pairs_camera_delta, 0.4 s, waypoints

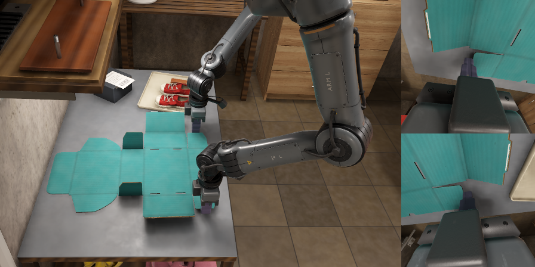R -18 -16 1447, -7 75 66, -9 -67 74, 0. L 16 228 1171, -8 76 65, -10 -65 75, 0. Base. Camera 964, 8 -75 -66

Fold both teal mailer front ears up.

R: position x=+4 y=-11 z=-31 rotation rx=-0.7 ry=-0.1 rz=-0.1 | L: position x=+0 y=-32 z=-6 rotation rx=+0.7 ry=+0.1 rz=+0.2 grip=+5 | base forward=+0 left=+0 turn_left=+0.0
